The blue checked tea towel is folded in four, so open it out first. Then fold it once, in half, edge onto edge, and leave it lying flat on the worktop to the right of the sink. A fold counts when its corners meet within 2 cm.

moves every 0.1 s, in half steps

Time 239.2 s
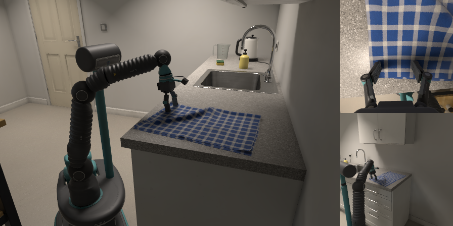C524 R506605512517598492459500409075e407583503

R482504516503492510500
R484504514503492510500
R486504514505492511500
R486502514505492511500
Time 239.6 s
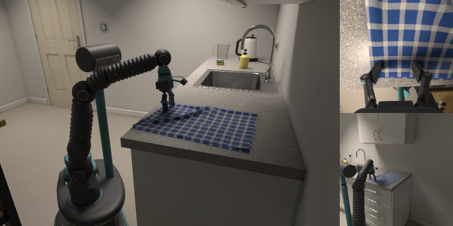C524 R503606515512599495464500407075e408583503

R490502511
hold
hold
hold
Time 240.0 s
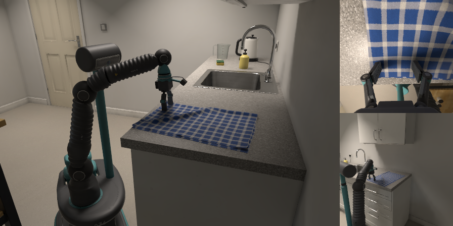C524 R502606516508600497466500406075e408583503

hold
R503470496503498490500
R505438491507496479500
R518424474502498470500
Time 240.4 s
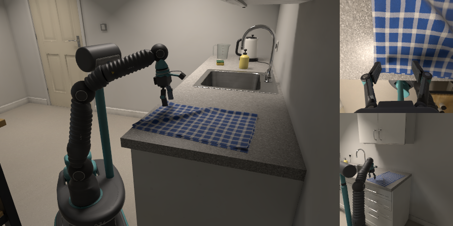C524 R502597515518598500468506405075e407583503

R538436457496500469500
R559456439490502470500
R568472431484504472500
R568486431483504473500
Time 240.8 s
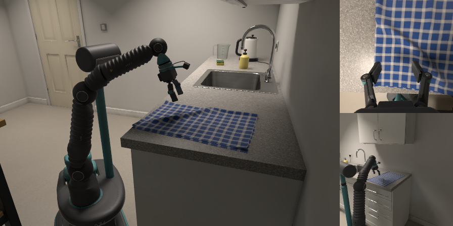C524 R515588502539592491468505405075e409583501

R561492436485504478500
R552496445486504484500
R542500457488502486500
R524500475
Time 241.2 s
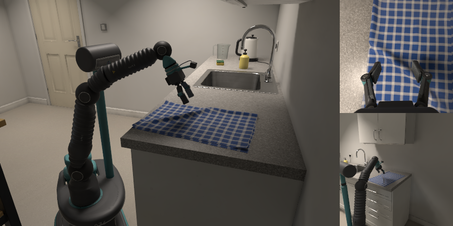C524 R525588491548586483467500406075e412584500

hold
hold
hold
hold
R516508470498508498500
